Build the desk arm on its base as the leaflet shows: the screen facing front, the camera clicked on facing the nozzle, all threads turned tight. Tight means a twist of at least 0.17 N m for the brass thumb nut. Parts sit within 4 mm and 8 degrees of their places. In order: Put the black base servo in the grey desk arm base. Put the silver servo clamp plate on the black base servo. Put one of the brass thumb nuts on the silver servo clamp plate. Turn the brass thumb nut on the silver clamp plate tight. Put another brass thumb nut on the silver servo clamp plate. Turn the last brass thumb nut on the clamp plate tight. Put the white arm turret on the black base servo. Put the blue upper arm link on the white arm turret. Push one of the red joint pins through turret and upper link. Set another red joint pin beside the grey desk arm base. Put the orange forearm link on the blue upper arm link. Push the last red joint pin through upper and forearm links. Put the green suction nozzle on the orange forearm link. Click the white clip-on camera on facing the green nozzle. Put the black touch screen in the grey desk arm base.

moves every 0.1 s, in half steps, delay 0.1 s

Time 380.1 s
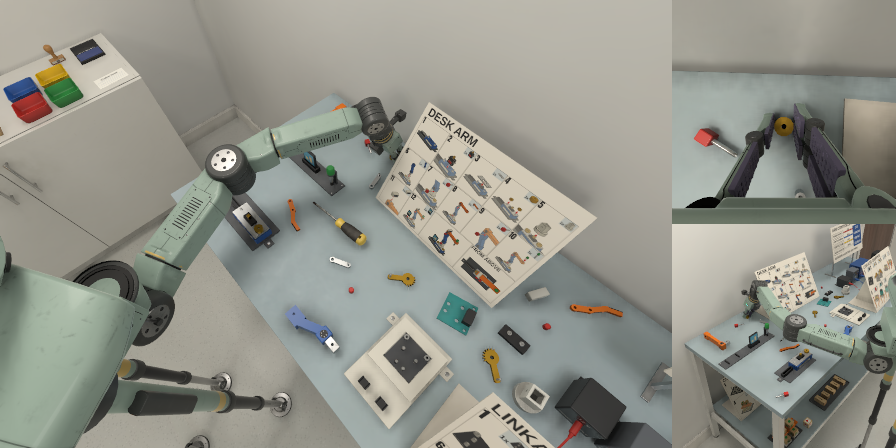C560 R536690425534588532568500427024e431643373

R498452500
R494424497
R483408490500502500500
R448420477500508500500
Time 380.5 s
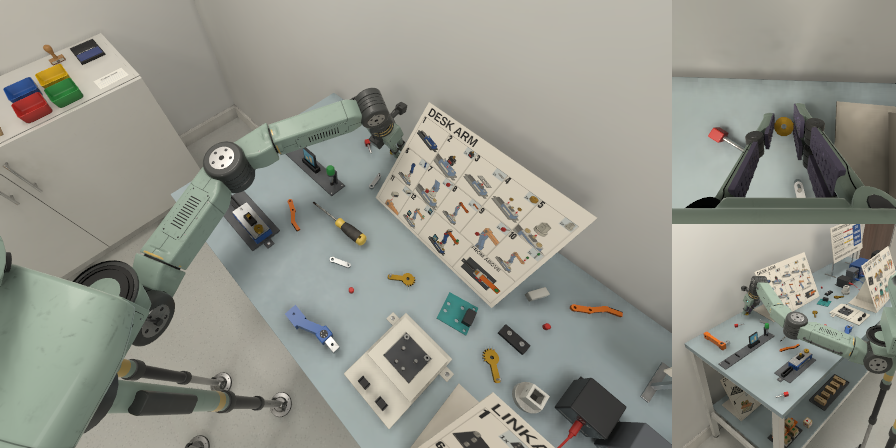C560 R535681425534588532568500427024e431639372

R412442464500512500500
R391462457498516500500
R388470451496516503500
R386472449496516503500e375488519
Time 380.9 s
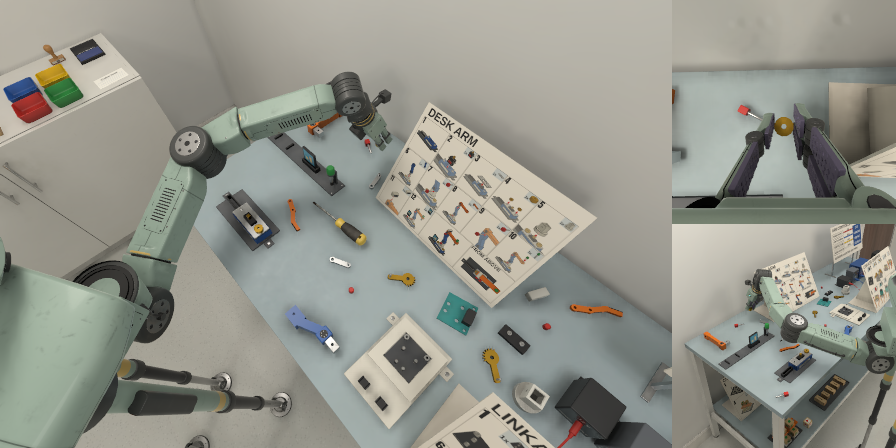C560 R521668418537588531563501422024e412631378

R386472449496516503500e380494511
R388474451496516503500
R386476451496516503500
R386482451498516502500
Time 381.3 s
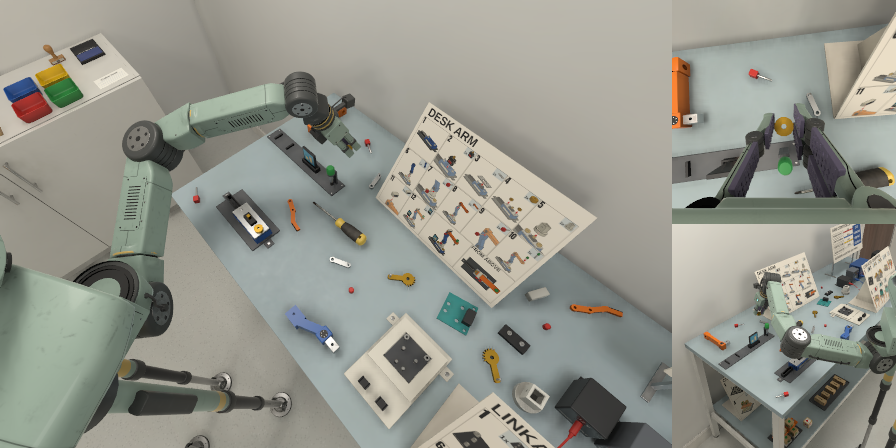C560 R498662407539588526554501416024e386629380

R384490449498518502500
R386500449498518502500
R384508449496516501500
R386514451498516500500
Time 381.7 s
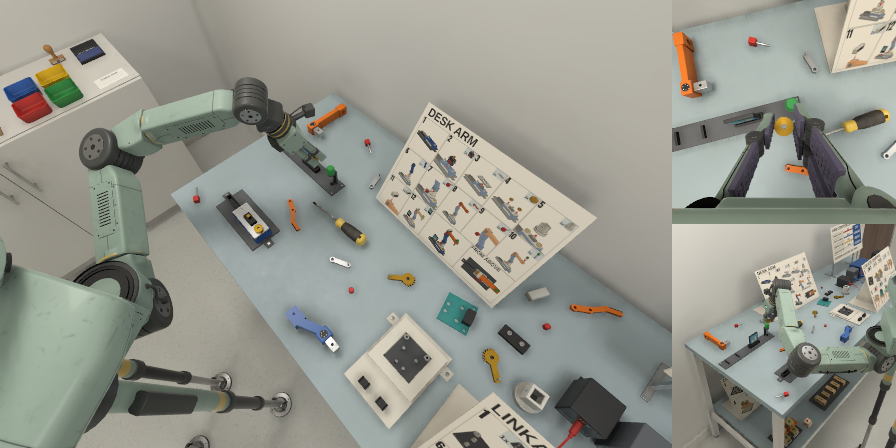C560 R474659397542588521543501410024e362631376

R386520449498516500500
R384524449498518500500e394558452
R384524449498518500500e400566445
R386524449498516500500
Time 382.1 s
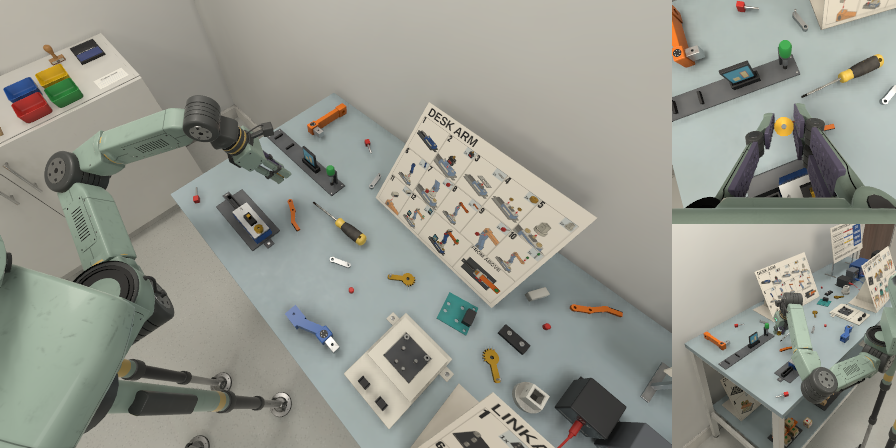C560 R451663386544588516533501406024e340640367

R390524451498516500500
R407530458498514500500
R427538470498510500500
R457544482498506502500
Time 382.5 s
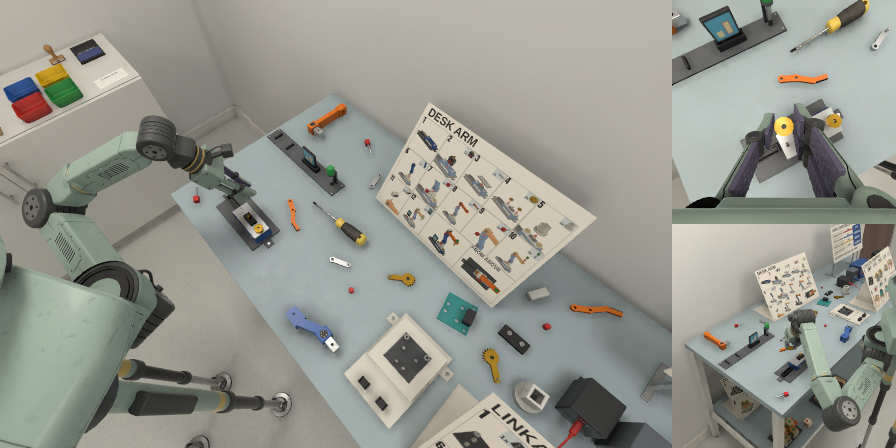C560 R429668376546588511523501403024e321653353

R479544491
R495528497
hold
R500500500
